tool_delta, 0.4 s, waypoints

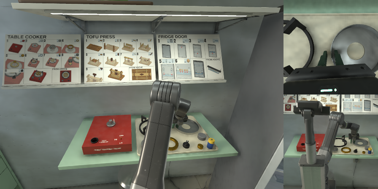R 239 595 774, -6 94 34, 98 0 18, 24. Base. Head -5 24. Camera 619, 0 41 91, 100 0 0

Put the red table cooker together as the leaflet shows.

R500500500500500500480 B500500500
